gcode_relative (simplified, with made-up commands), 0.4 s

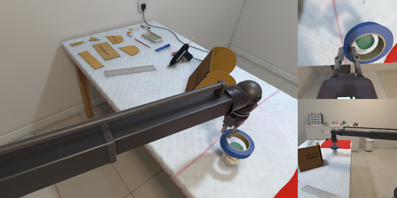R 1098 -217 110, 0 -1 -100, 0 -100 1, 15. Camera 578 -375 671, 47 56 -68, 80 -60 6

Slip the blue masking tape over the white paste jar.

G91 G1 X0.2 Y0.0 Z-42.2 A0.0 B0.0 C0.0 S0.8
